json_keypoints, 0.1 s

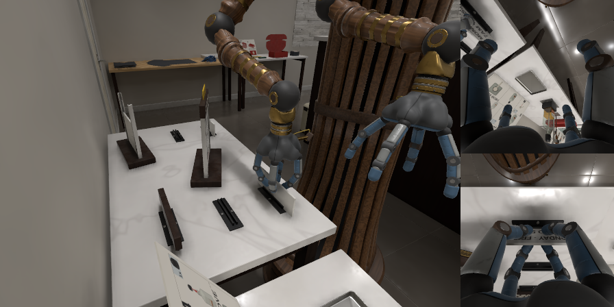R 435 -79 64, 0 0 -100, 94 34 0, 33, tips 0 -26 179, 26 0 179, 0 26 179, -26 0 178. L 389 207 209, 25 -3 -97, -94 22 -25, 195, tips 0 110 179, 110 0 179, 0 -110 179, -110 0 179. Base. Camera 1022 234 519, -67 -58 -47, -65 76 0
{"right": {"points": [435.6, -78.8, 183.9, 410.3, -87.7, 63.9, 460.1, -69.4, 63.8], "thumb": [0.0, -26.4, 178.5], "index": [26.5, -0.1, 178.7], "middle": [-0.2, 26.3, 178.6], "ring": [-26.3, 0.4, 178.4]}, "left": {"points": [358.9, 210.2, 325.1, 287.9, 230.2, 181.7, 490.8, 183.1, 236.4], "thumb": [0.0, 109.8, 178.8], "index": [109.8, 0.0, 178.8], "middle": [0.0, -109.8, 178.8], "ring": [-109.8, 0.0, 178.8]}, "base": [0.0, 0.0, 0.000]}

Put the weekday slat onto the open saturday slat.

{"right": {"points": [435.2, -78.5, 184.2, 412.0, -86.5, 64.2, 457.9, -69.8, 64.1], "thumb": [0.0, -23.4, 178.5], "index": [22.5, -0.1, 178.7], "middle": [-0.2, 23.3, 178.6], "ring": [-23.3, 0.4, 178.4]}, "left": {"points": [358.6, 210.1, 325.2, 287.6, 230.1, 181.8, 490.5, 183.1, 236.6], "index": [109.9, 0.0, 178.8]}, "base": [0.1, 0.1, 0.000]}
